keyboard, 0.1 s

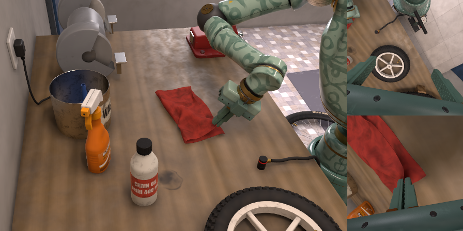R 162 678 790, -50 86 9, 85 50 -15, 2. L 431 292 564, 0 100 0, 84 0 -54, 110. Camera 723, 3 64 76, 100 -5 0

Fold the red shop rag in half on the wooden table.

R> d2 f7 s1
